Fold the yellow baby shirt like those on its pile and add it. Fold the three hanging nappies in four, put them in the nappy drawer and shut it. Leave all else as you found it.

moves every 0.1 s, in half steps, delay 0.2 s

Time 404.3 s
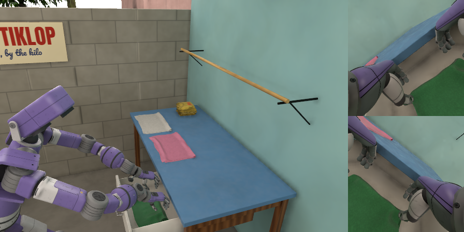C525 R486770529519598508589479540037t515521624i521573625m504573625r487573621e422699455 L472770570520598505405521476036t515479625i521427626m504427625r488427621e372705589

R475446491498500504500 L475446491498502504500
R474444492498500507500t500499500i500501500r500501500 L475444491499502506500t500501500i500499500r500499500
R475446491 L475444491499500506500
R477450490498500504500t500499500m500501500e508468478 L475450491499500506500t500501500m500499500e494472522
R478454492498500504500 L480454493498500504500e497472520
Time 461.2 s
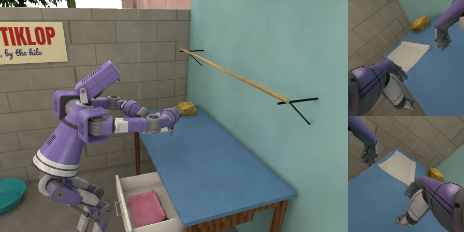C525 R499729690500600500477500597059t515509625i521584626m504584626r488585622e475672601 L455729683500600500505500400059t515490624i521416625m504416626r488415621e393679698

B542534528
B540532526
B537530524
B534527523
B530524521
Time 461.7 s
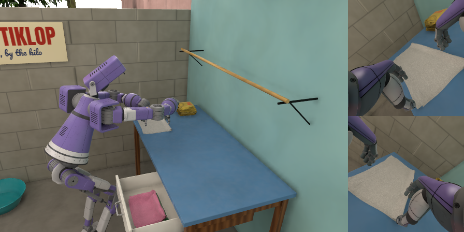C525 R492729733500600500467500594059t515509625i521584626m504584626r488585622e477672643 L449729722500600500515500401059t515490624i521416625m504416626r488415621e386679731

B527522518
B524519516
B520516513
B516513511
B512510508
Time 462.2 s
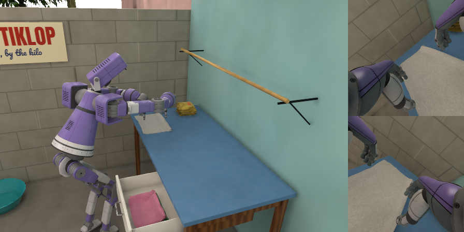C525 R485729758500600500461500592059t515509625i521584626m504584626r488585622e477672665 L443729745500600500521500402059t515490624i521416625m504416626r488415621e380679748

B508506506
B504503503
hold
hold
hold
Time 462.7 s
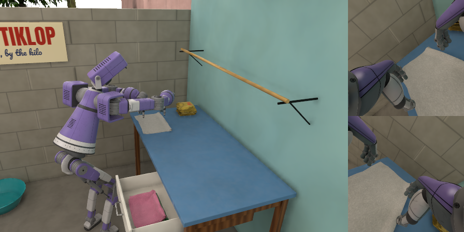C525 R483729767500600500459500591059t515509625i521584626m504584626r488585622e476672676 L441729753500600500524500403059t515490624i521416625m504416626r488415621e377679756

hold
hold
R500506500 L500506500
R500512500 L500512500e503492500
R500520500 L500520500e503488500
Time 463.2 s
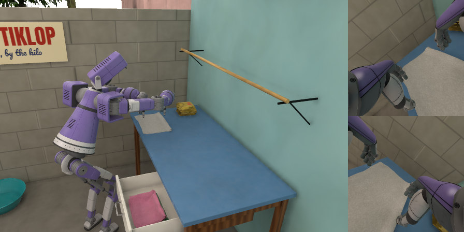C525 R483730767500600500459500591059t515509625i521584626m504584626r488585622e476672676 L441730752500600500524500403059t515490624i521416625m504416626r488415621e377679756

R500526500 L502526499e504488499
R500534500 L502532499e506492498
R502536499 L500534500e503502498
R502534499 L500534500500498500500
R500528500 L500530500
